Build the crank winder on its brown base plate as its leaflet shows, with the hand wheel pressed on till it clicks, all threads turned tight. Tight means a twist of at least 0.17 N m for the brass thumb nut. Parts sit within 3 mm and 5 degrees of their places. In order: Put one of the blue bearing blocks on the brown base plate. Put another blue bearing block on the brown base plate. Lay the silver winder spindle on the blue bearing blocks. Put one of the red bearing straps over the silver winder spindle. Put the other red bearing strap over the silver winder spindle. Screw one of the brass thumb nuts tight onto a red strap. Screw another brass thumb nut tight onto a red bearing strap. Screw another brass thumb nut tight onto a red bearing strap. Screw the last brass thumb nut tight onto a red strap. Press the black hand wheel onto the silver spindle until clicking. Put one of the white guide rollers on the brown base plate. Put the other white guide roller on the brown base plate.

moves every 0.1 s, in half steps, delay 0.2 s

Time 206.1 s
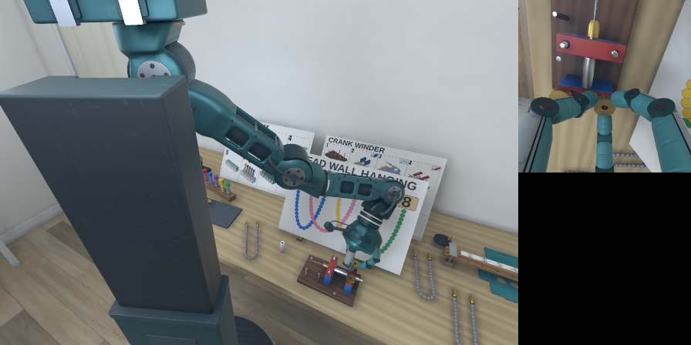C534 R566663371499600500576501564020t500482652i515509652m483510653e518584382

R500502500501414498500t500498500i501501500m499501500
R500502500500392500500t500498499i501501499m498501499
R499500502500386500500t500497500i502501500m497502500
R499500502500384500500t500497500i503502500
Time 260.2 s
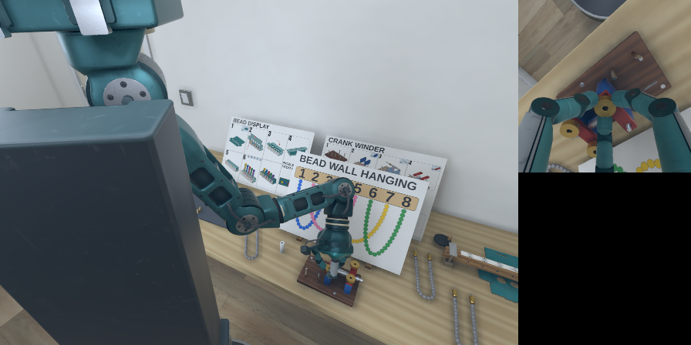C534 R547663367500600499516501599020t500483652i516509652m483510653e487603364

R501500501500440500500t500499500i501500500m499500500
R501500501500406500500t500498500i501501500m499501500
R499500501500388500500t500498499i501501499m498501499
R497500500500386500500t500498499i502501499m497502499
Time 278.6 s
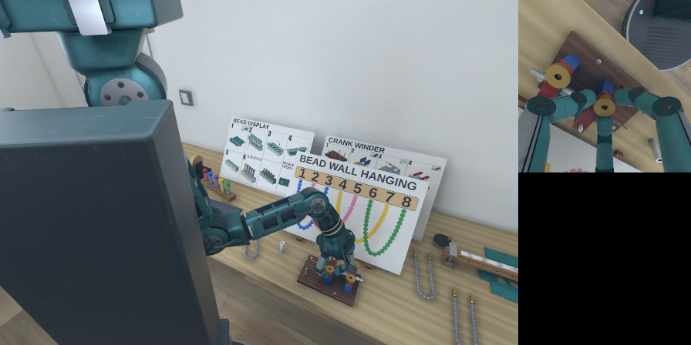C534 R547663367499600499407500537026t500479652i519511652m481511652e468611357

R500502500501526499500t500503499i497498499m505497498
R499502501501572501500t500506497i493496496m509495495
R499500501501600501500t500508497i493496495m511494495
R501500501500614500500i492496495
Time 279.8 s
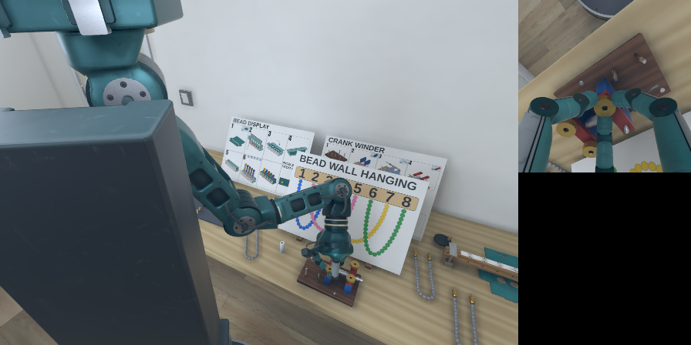C534 R547664367501600499513501599020t500482652i516509652m484509652e486604364

R500498500501492501500t500506497i492496496m509495495
R500500500501478501500t500502499i497498499m504498499
R500500500500442500500t500499500i501500500m499500500
R500500500500406500500t500499500i501501500
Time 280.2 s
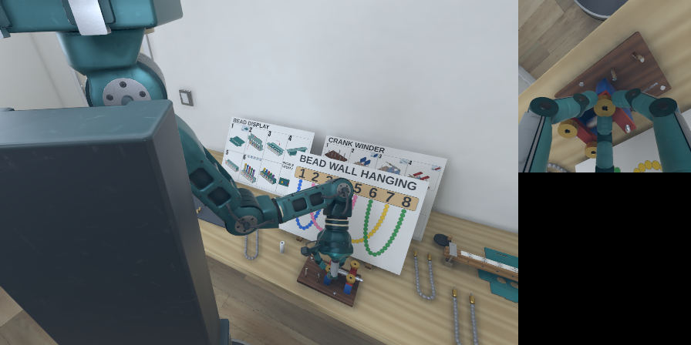C534 R547664367500600499511501599020t500482652i516509652m484509652e487603364

R500500500500388500500t500499500i501501500m498501500
R500500500500386500500t500498500i502501500m498501500
R499500499501386499500t500497500i502501500m497502500
R499500499501386499500t500503500i498499500m503498500
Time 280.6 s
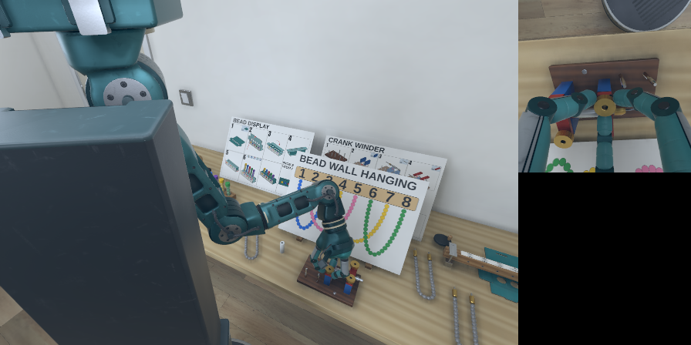C534 R547664367500600499447500585024t500480652i518510652m482510652e477607362

R499500499501388499500t500505500i496498500
R500500500501396499500
R500500500500438497500t500500499i496498500m501500500
R499500499501492499500t500503498i496498498m505497498
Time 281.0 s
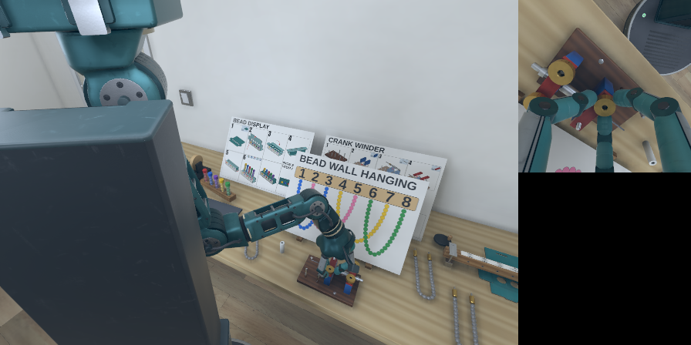C534 R547663367500600500402500520023t500481653i517510653m483510653e467611356

R499502499500546500500t500507497i492495496m509495496
R499502501500586500500m509495495
R499500501500608500500i493496496m509494495
R500500500500614500500t500508497i492495496m510494495
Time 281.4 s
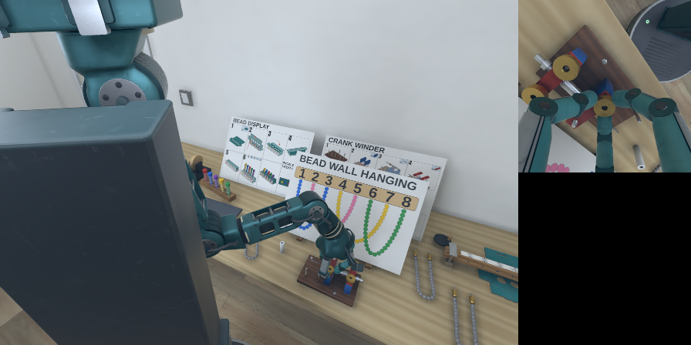C534 R547664367500600500401500516021t500481652i516509652m483510653e465611355

R500500500499616501500i490494495
R500500500499616501500t500509496m511493494
R501500501500616500500
R501500501500612500500
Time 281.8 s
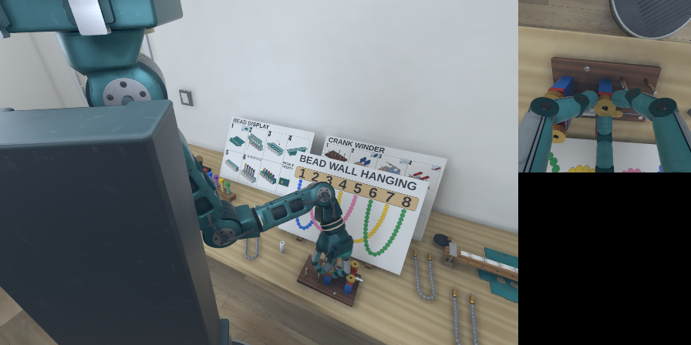C534 R547664367501600500452501588020t500482652i516509652m484509652e474609360

R500498500499576501500
R500498500500532503500
hold
Rt500507497i491495495m509494495
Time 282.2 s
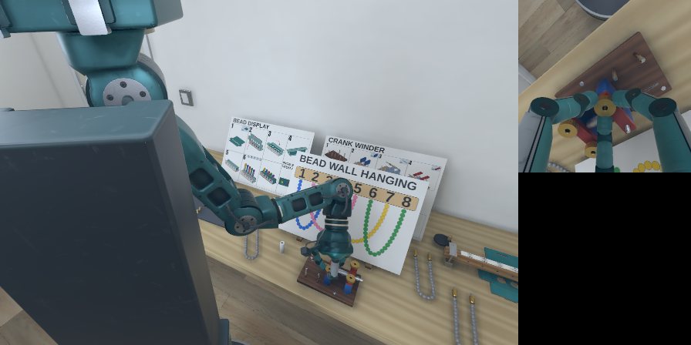C534 R547664367500600499514501599020t500482652i516509652m484509652e486603364

Rt500505498i493496497m508495497
Ri493496496m508495496
hold
R500500503
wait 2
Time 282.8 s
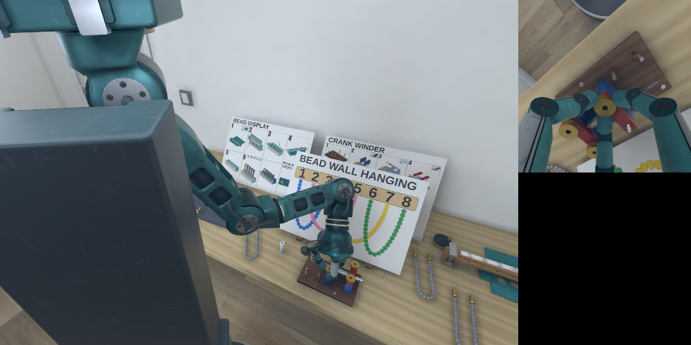C534 R547664367500600499515501599020t500482652i516509652m484509652e487603364

R499500501501492499500i494496497m507496497
R499500501500478500500t500502499i497498499m503498499
R499500501500442500500t500499500i501500500m499500500
R500500503500406500500
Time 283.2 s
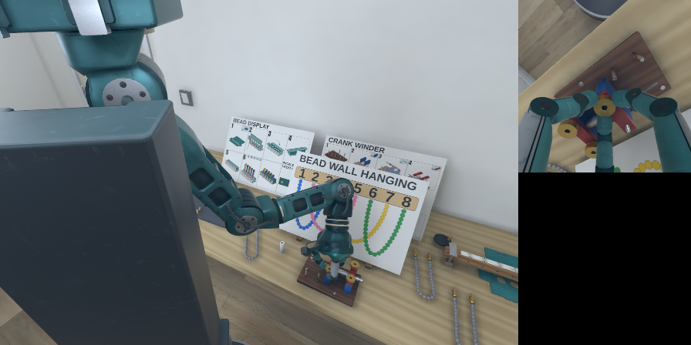C534 R547664367500600500513501599020t500482652i516509652m484509652e487603364

R499500501501388499500t500498500i502501500m498501500
R499500499501386499500t500498500i502501500m498501500
R499500499500386497500t500497500i503502500m497502500
R499500499499386499500t500501499i498499500m503498500
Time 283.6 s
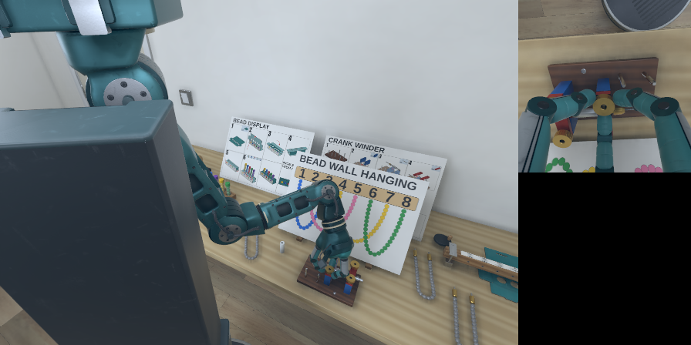C534 R547664368500600500448500585025t500479653i518510652m483510653e477608362

R499500499500388500500t500501500i496498500m504497500
R501500499501394499500t500501500
R501500499503438497500i496498500m505497500
R501500499500492497500t500502499i498499499m503499499
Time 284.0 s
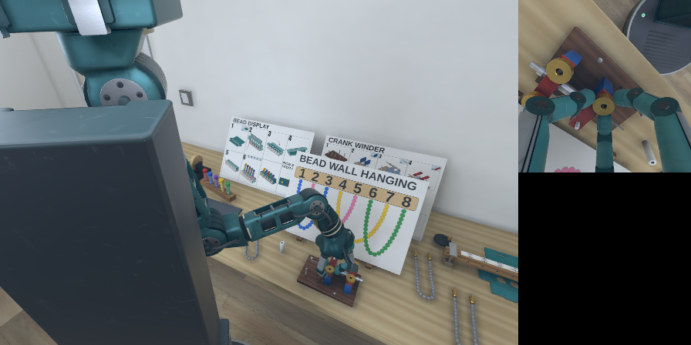C534 R547664368499600500402499520023t500478653i517510653m484509653e467611356

R501500499500548500500t500506498i493496497m507496497
R500500500500586500500t500509496i490494494m511494493
R501500501500608500500i489494494m512493493
R500500500499614501500
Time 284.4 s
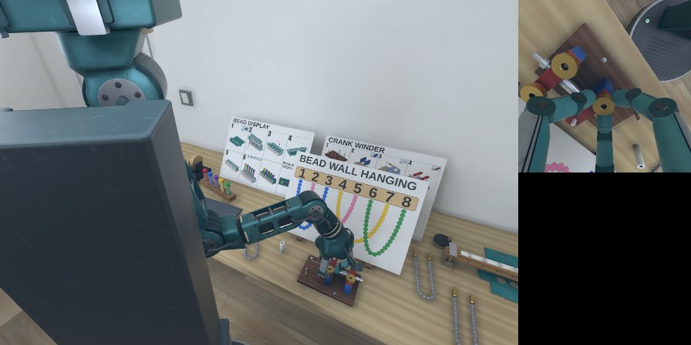C534 R547664367500600500403500525021t500480652i516509653m485509653e465611355

R501500499499616501500t500508497m511494494
R501500499500614500500
R500500500500614500500
R500500500499612501500
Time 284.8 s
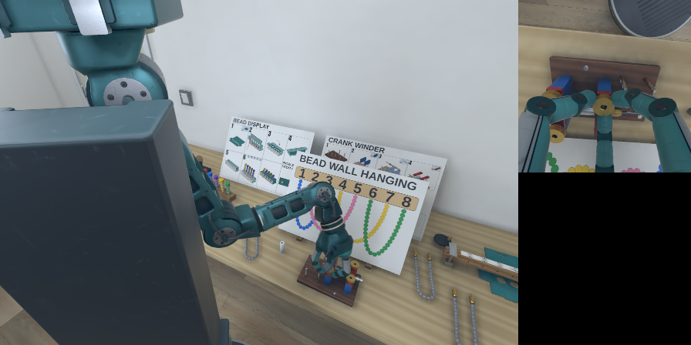C534 R547664368500600500451500587020t500480652i515509652m485508652e474609360

R500498497499578501500
R500498497499536501500
hold
hold
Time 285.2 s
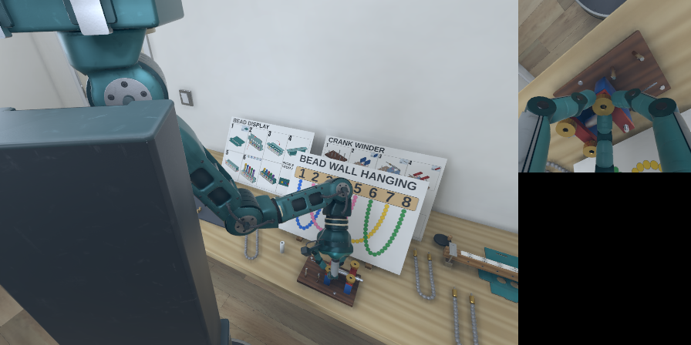C534 R547664368501600499512501599020t500480652i515509652m485508652e486603364

R500500497501490501500t500507497i492496496m509495495
R500500497501476501500t500503499i497498499m504498498
R500500497500440500500t500499500i501500500m499500500
R499500499501406499500
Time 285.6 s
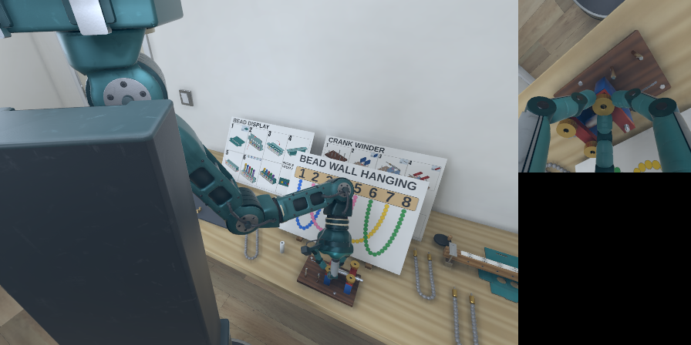C534 R547664368500600499511501599020t500480652i516509652m485508652e487603365

R499500499501386499500t500498500i501501500m498501500
R499500499500382500500t500497500i501501499m498501500
R499500499500382500500i502501499m498501500
R500500500501384499500t500503500i498499500m500500501
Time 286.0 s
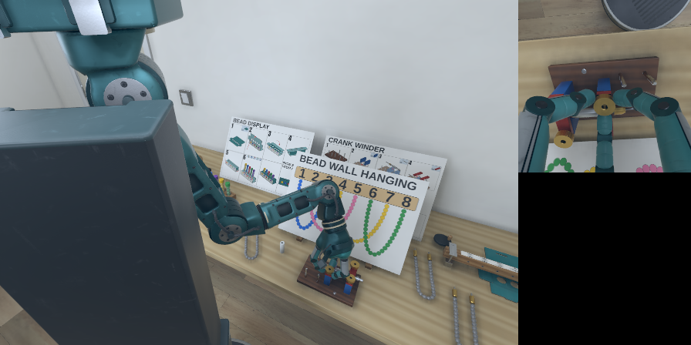C534 R547664367500600500448500586024t500478652i518510652m483510652e477607362

R500500500503386497500t500505500m500500501
R500500500501394496500m501500500
R503498500501436496500i496498500m500500499
R503498500500490497500t500504498i495497498m506496497
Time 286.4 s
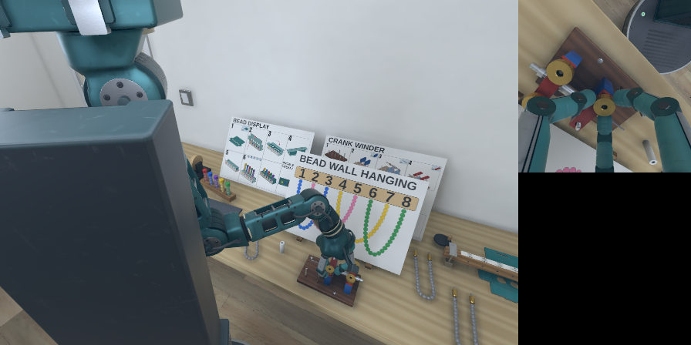C534 R547664367499600500402499521024t500480653i517510652m483510653e467611356

R501500501501546499500t500515492i481489489m521488488
R500500503500586500500t500525485i470483477m533481476
R500498503500608500500t500527484i467481473m535480473
R501498501500614500500m533481474
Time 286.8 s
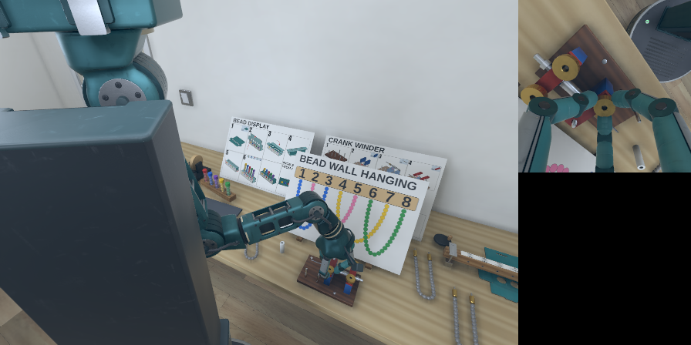C534 R547664367500600500403500524019t500482651i516509652m484509652e465611356

R500498500500616500500t500528483i466480472m533481473
R500498500500616500500
R500498500499618501500
R500498500499614501500
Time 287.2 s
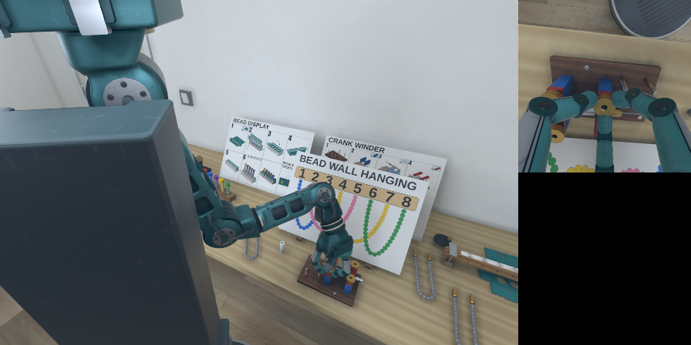C534 R547664367501600500451500587018t500482651i515509651m486508651e474609360

R500498500499580501500
hold
R499498499500508500500
R499498499500502500500
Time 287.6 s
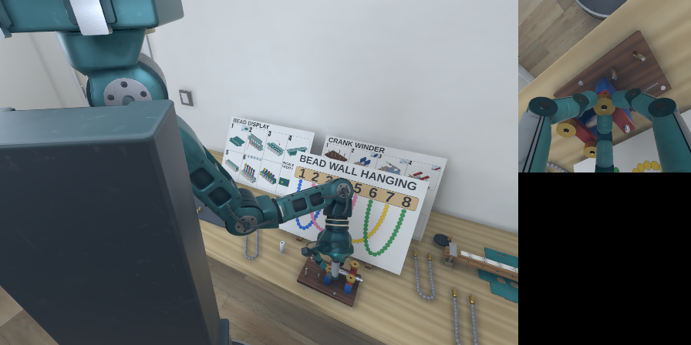C534 R548664367500600499514501599018t500482651i515509651m486508651e487603364

Rt500524486i470482478m528484479
Rt500511495i486492493m513493493
Rt500499500i500500501m500500501
Rt500499500i501500500m499500500
Rt500498500m499501500
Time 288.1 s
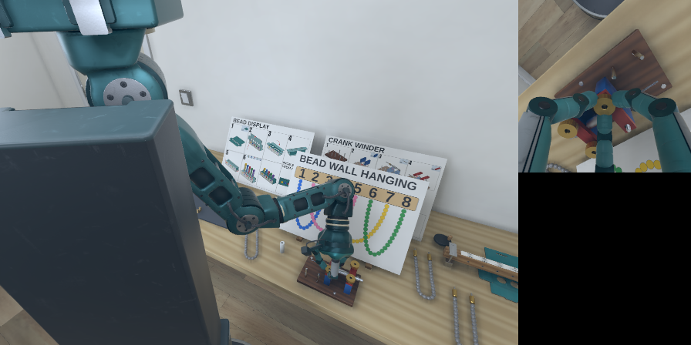C534 R548664367500600499515501599018t500482652i516509652m486508651e487603364

Rt500498500i501501499m499501499
Rt500498500m499501499
Ri502501499
Rt500500499
Ri501500500
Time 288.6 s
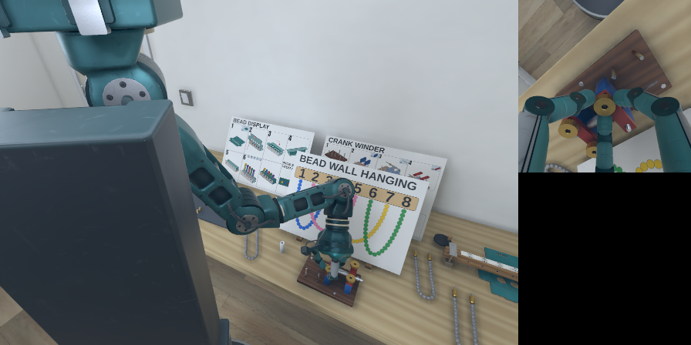C534 R547664367500600499515501599024t500479652i518510652m483510652e487603364

Rt500501500
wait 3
R500498500500492500500t500499500m498501500
R500498500500476500500t500498500i501500500
R500500500500440500500m497502501
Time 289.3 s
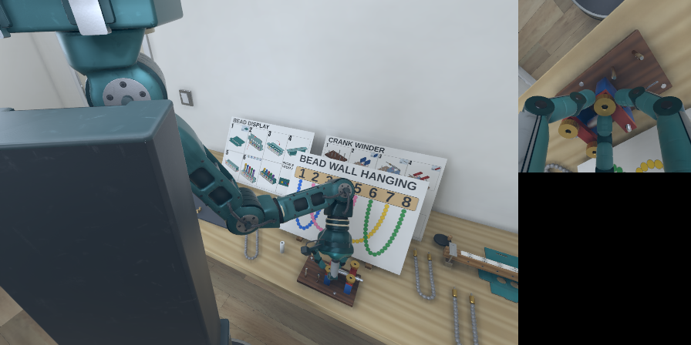C534 R547664367500600499515501599025t500479652i519511652m483510651e487603364

R500502500500408500500t500498501i501501501
R499500499500390500500
R499498499501386499500
R499500499501384499500
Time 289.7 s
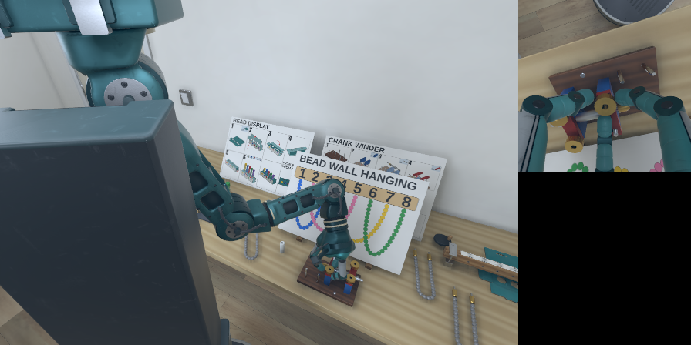C534 R548664367500600500476500597029t500477652i520511652m480511652e481606363

R500500500501386499500t500503500i497498500m502499500
R500500500501388499500t500506500i495497500m504498500
R501500499500396497500
R501500499500438497500t500506500i495497500m504498500
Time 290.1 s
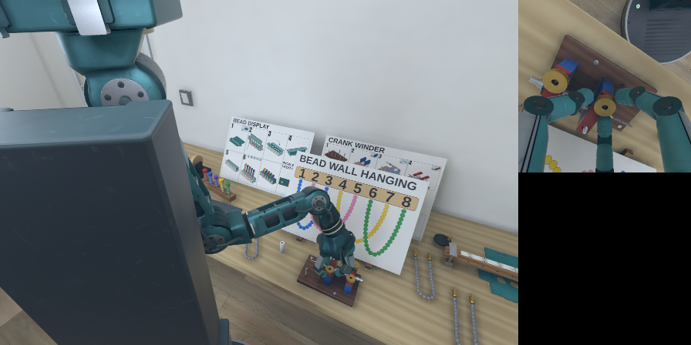C534 R547664367499600500408499539028t500477653i519511653m481511652e469610358

R500500500501490499500t500506499i499499499m502499500
R500500500503546500500t500504498i494496497m505497498
R500500500500586500500t500515491i479488487m520489488
R499500501500608500500t500525485i467481476m532482477
